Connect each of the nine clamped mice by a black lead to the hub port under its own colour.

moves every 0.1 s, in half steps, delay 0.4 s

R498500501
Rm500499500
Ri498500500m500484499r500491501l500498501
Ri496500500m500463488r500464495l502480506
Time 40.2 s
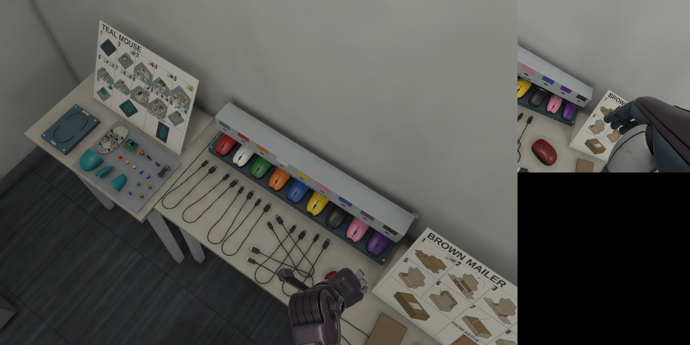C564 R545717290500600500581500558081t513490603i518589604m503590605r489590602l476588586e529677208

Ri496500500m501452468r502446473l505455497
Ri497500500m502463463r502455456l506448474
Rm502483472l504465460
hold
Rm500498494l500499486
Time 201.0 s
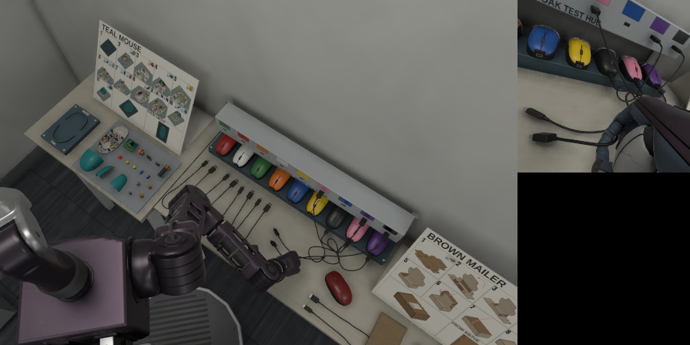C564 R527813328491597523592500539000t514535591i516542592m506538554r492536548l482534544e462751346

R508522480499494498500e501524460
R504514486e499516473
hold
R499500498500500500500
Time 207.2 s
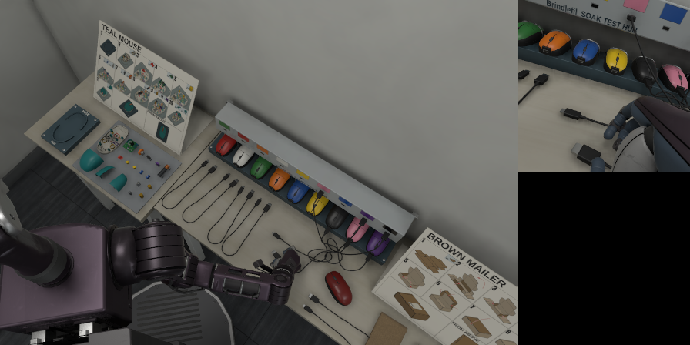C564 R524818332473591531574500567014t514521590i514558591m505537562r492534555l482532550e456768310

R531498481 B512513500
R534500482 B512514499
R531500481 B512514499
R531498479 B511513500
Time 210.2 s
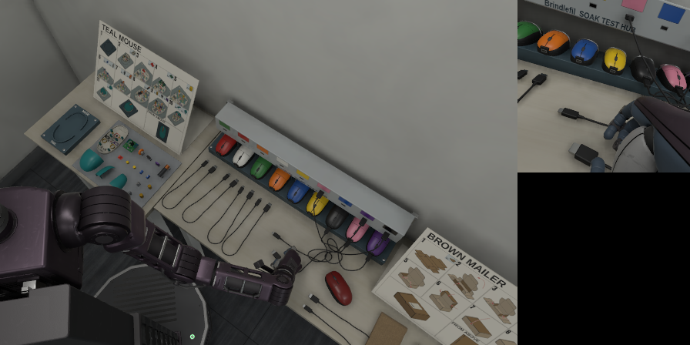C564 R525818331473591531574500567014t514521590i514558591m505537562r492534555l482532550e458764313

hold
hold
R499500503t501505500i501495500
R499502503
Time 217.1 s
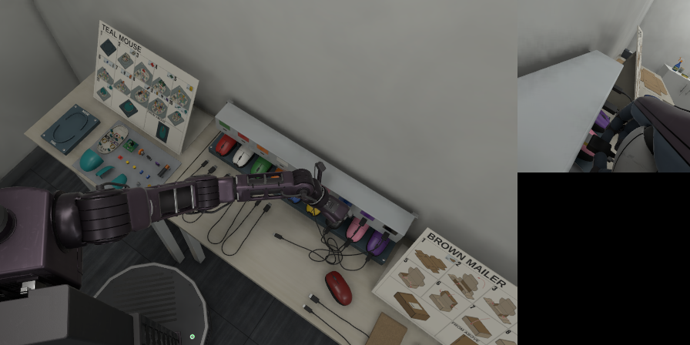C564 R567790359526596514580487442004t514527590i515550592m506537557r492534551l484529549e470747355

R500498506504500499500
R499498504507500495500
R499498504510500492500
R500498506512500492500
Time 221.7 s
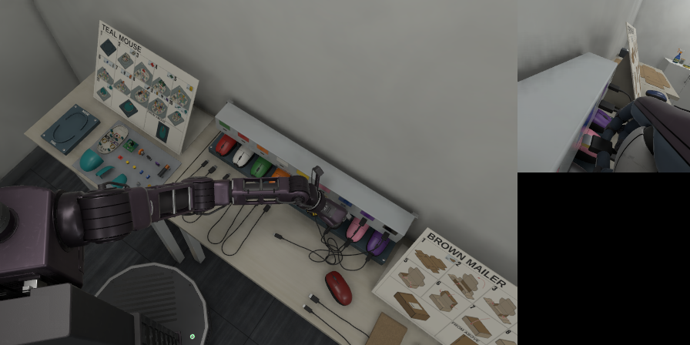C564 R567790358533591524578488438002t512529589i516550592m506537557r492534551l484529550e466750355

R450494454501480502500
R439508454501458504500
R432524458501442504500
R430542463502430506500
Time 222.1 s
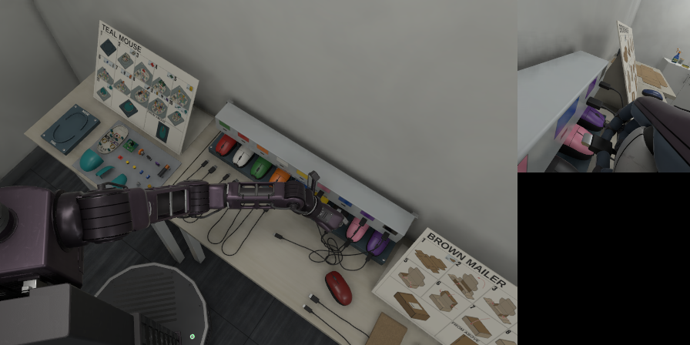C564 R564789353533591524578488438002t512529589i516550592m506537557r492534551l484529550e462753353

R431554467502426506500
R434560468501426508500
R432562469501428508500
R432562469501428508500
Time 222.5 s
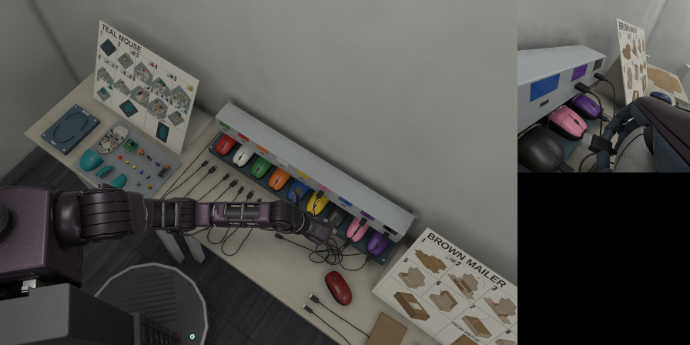C564 R553790346525592531590490457002t512529589i516550592m506537557r492534551l484529550e454762341

R432562469503428508500e506486396
R436560467503430508500e516482418
R441556472502434506500e524482441
R455550480500446506500
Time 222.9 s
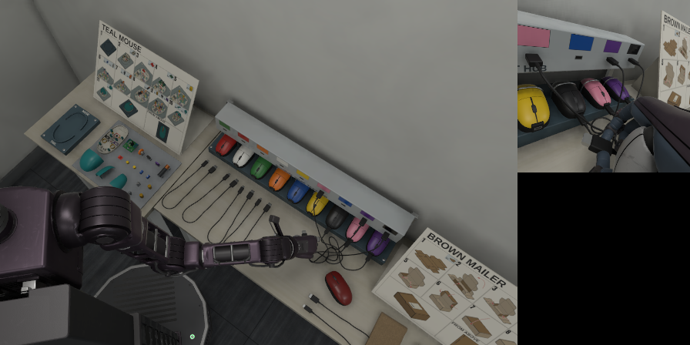C564 R540801340505592538600494502002t512529589i516550592m506537557r492534551l484529550e448767316

R468542488499462504500
R483536493
R489534498
R496532499
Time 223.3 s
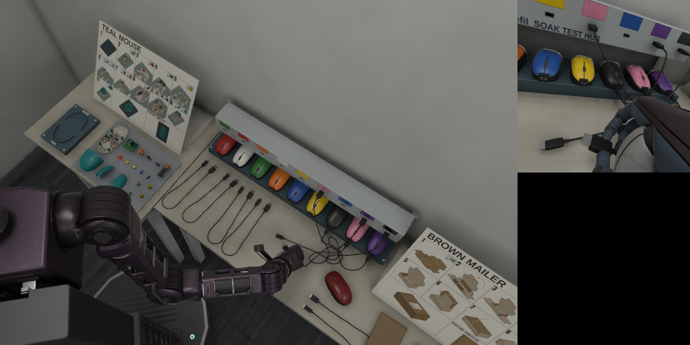C564 R528812334483592537589498545002t512529589i516550592m506537557r492534551l484529550e450764299

R496530501
hold
R496508501
hold
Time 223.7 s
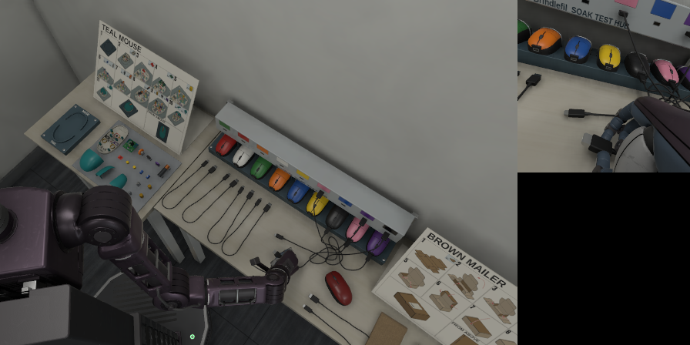C564 R523819332476591533580500560002t512529589i516550592m506537557r492534551l484529550e453763297

hold
hold
hold
R499500503
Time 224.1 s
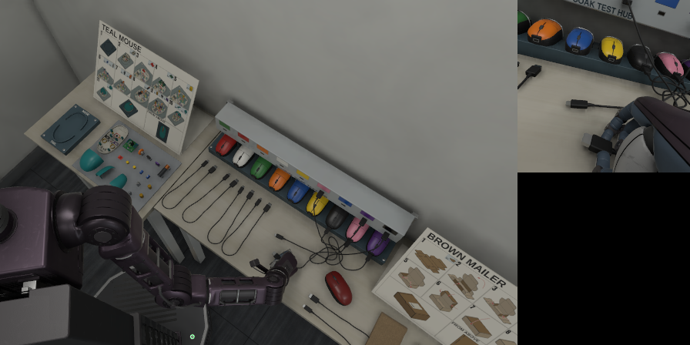C564 R523823332476591533580500560002t512529589i516550592m506537557r492534551l484529550e454763298

R499500504500498500500
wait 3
R496500499t503511495i502488494
R493500498t500500501i500499500
R492500496t500498500i499502500
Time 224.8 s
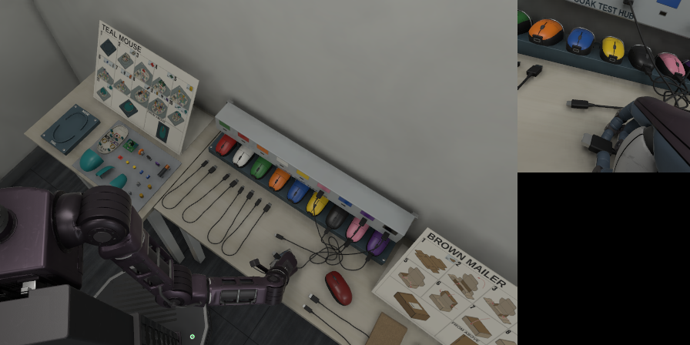C564 R523824332475591533580500560002t512529589i516550592m506537557r492534551l484529550e454762298

R492500496t500495500i497504499
R490500495t500490500i497509499m500500501r500500501l500501500
R490500497t500478503i497523501m500500503r500500502l499502500
R490500497t501474505i496526502m500500504r500500503
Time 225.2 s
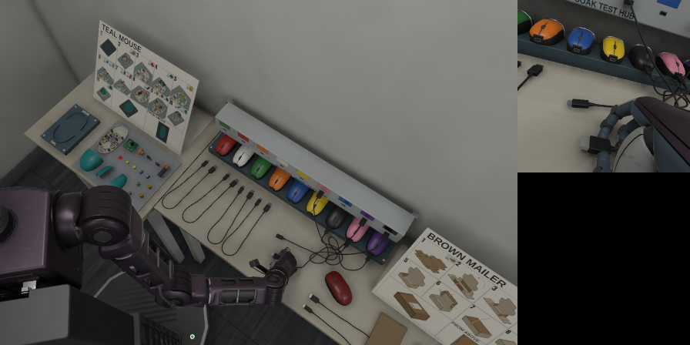C564 R523824332475591533580500560003t512528589i518551593m506537557r492534551l484529550e454763298

R492500496t501479503i495524501m500500504l499502500
R490504495t501486502i496517500l500501500
R490506495t500491502r500500502l500501500
R490506497t500495502i498504501
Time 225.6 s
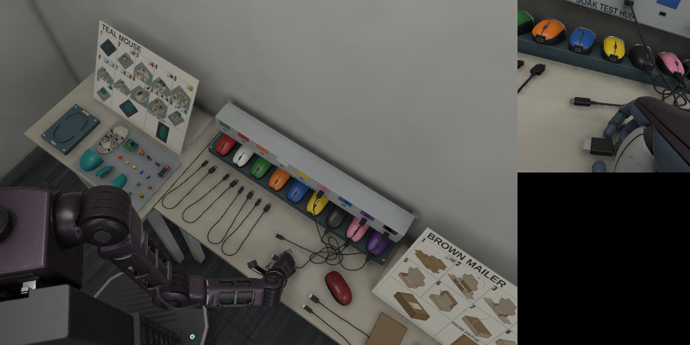C564 R522823331476591533580500560023t512515591i515564592m506536559r492534552l483531550e453763298

R490508497t499497502i498499502
R488508496t498499502i499496502
R487508494t498501501i500493502
R485510495t497501501i501490502
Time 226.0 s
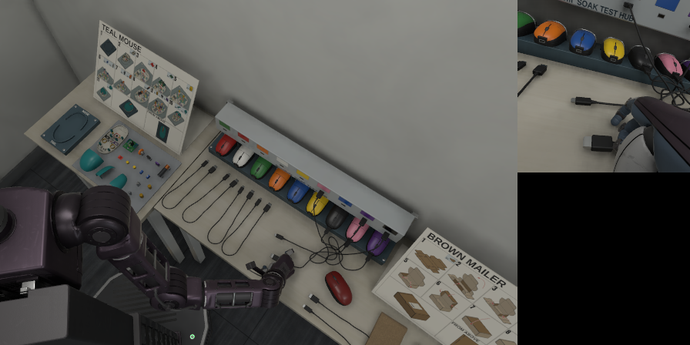C564 R521823330476591533580499560048t516499593i511584593m506536562r492534555l482532550e451763297

R486508496t496503500i502489502
R490502497t497507501i502486502r500500499l500501500
R496494501t497511500i502483501m500500498r500500498l500501498
R510484503t498512499i501484499m500500497l501500498
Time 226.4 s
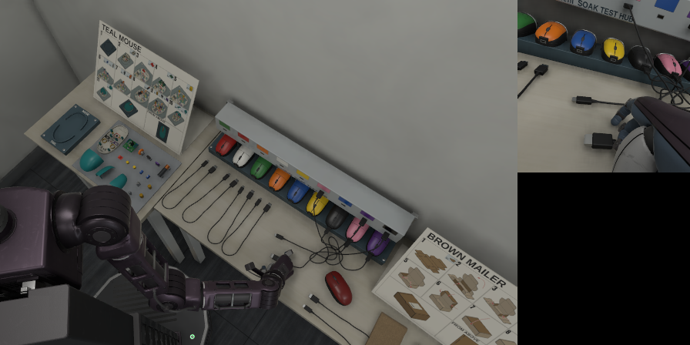C564 R520822329476591533580499560046t516501595i511584594m506536562r492534555l482532550e451763296

R521474505t499510499i501489499r500500497l501500498
R531472504t499494499i499507499m500500502r500500502l500500502
R531478504r500500502l500500502
R522488503
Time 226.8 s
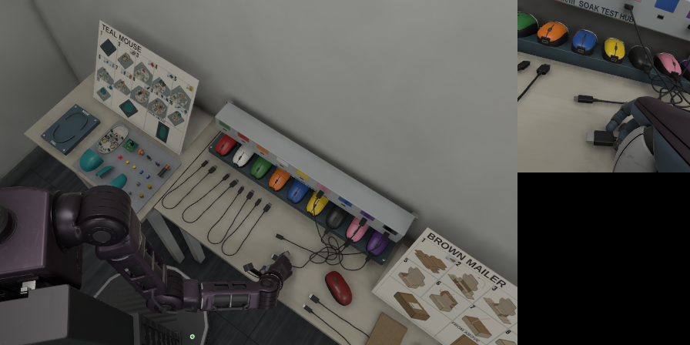C564 R519822329475591533580500560030t514510595i513568596m506537561r492534554l482533549e449763295

hold
hold
hold
R500494500495490493500t500503497i500494496
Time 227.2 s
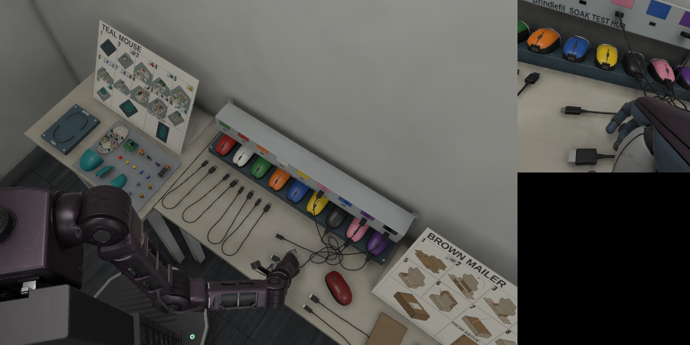C564 R525818329475591533580500560033t513508594i513571595m506536562r492534555l482533550e453762295

R504488499490476489500t501511496i501488496
R508478497483460481500t501511497
R509476497479450478500t501511498i501489499
R505484496479452478500t501510499i501490500
R502498499483460483500i500495501e521490499
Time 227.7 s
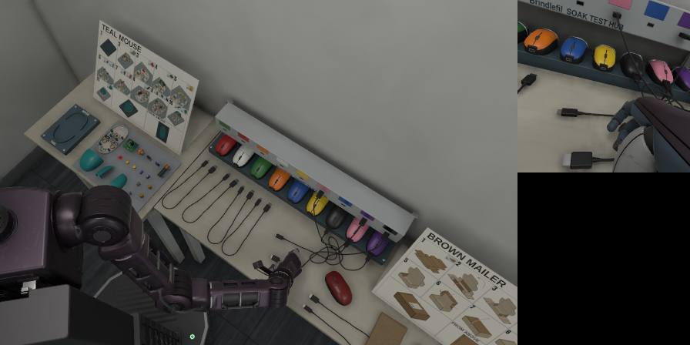C564 R525817329476592532579500561035t513507594i512572594m506537562r492534555l482533550e455761295

R494516502490476489500t501505500i501495500
R492526507t500503500i500499500
R492520507t500500499i501492497m500500499
R495508504t500498500i500499500m499500500
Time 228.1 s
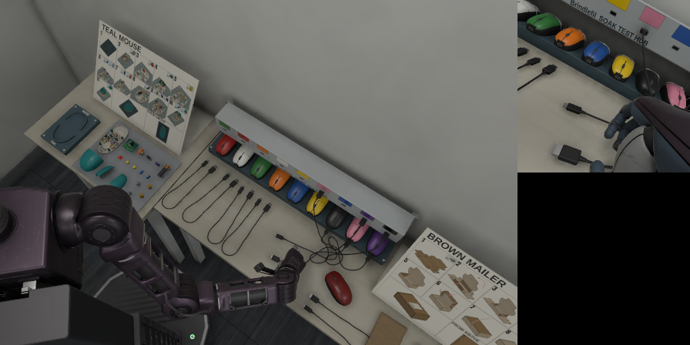C564 R528814328482597514558499581015t514520590i514557591m506537562r492534555l482533550e460758292

Rt500501499i500497499
Rt502512495i502490495m500500498r500500498l500500499
Rt500502500i500498500m500500501r499500500l500500501
Ri499503502
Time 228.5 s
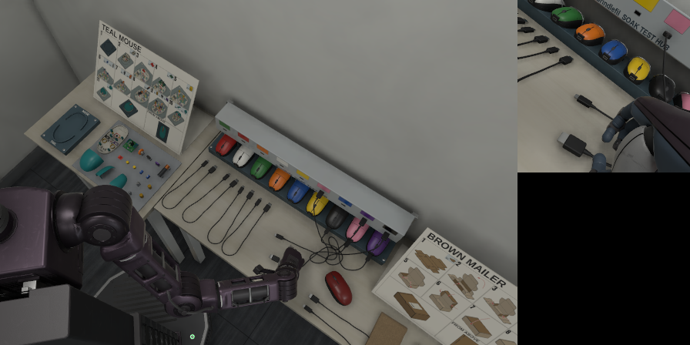C564 R527817328485599508549500587007t514525590i515553591m506537562r492534555l482533550e460758293

Rt499495503r500500501l500500501
R494506502500498500500
R489518506500494500500i500502500
R488528508501492502500
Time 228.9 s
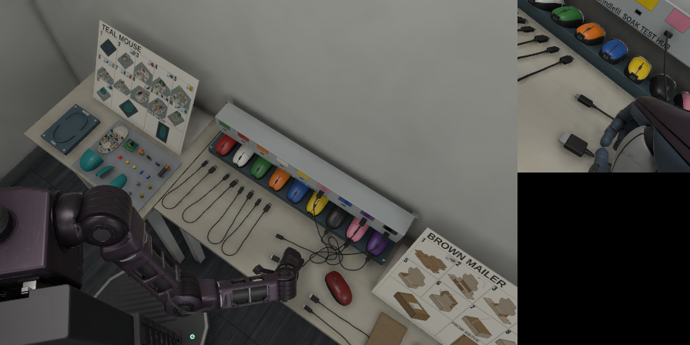C564 R527818328485599508549500587000t515531587i516545588m505536561r492534554l482533549e460758293

R490530508
R495522504500498500500
R496512501
hold
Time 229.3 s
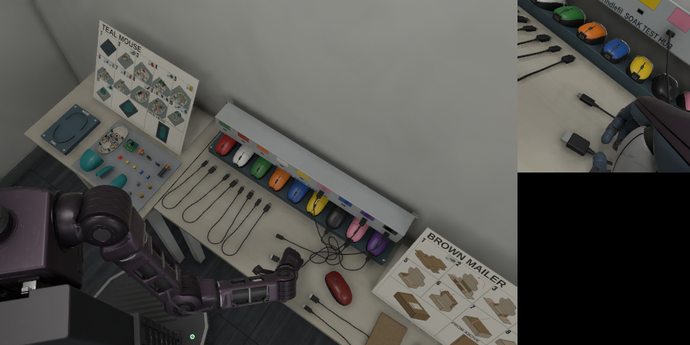C564 R526819328485599508548500588005t514526590i515552592m505536563r492534555l482533550e460758294

hold
hold
Rt500506500i500495500
hold
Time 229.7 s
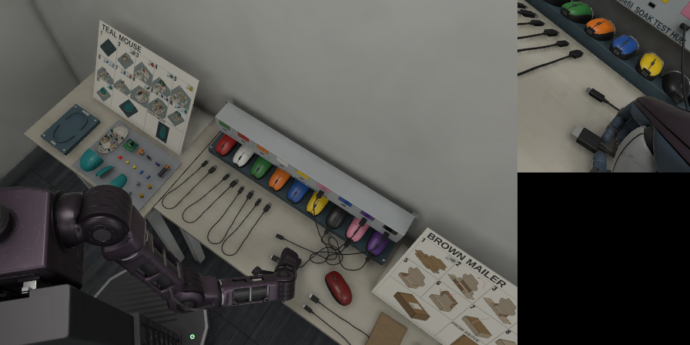C564 R525823329484598508546500589006t514526590i515552591m505536563r492534555l482533550e462759295

hold
Ri501495500
Rt500502500i500495500
Rt500502500
Rt500503500i500495499
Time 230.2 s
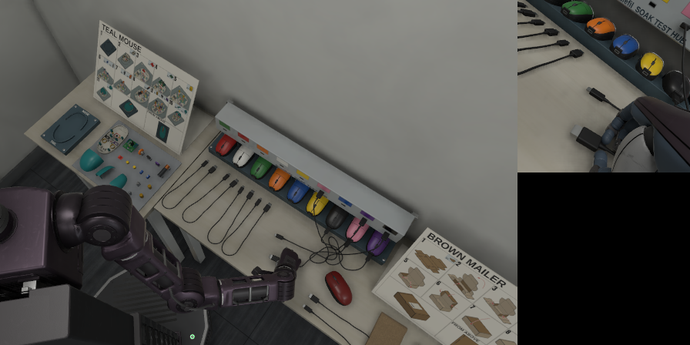C564 R525824329484598508546500589001t514530590i515549592m505536563r492534555l482533550e462759295

Rt500504500i501495499
Rt500505500
Ri501495498
Rt500505499
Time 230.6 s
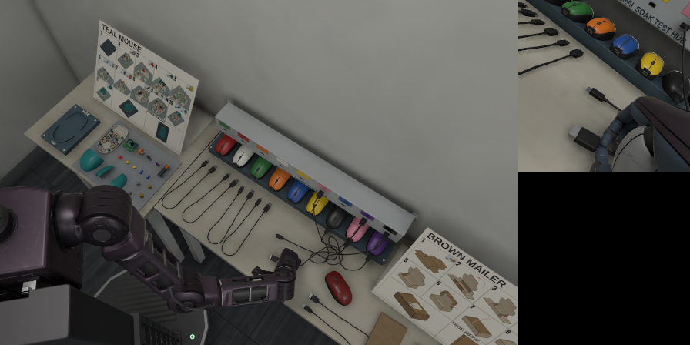C564 R525824329484598508546500589000t514532591i516545592m505536563r492534555l482533550e462759295

Rt500504499i500499499
Rt500503497i500496497m500500499l500500499
Rt501505496i501494496m500500497r500500498l500500498
R499500503503500508500l501500498
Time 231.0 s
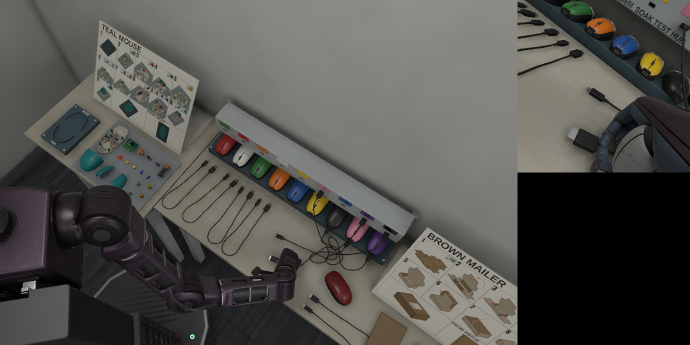C564 R525823329485598508546500589000t515535592i516543593m505536563r492534555l482533550e462759295

R498500501509500518500m500500497r500500497l501500498
R500500500514500527500t500505498i501496498m500500497l501500498
R500500500518500532500t500504498r500500498l500500498
R499498503514500527500m500500497r500500498
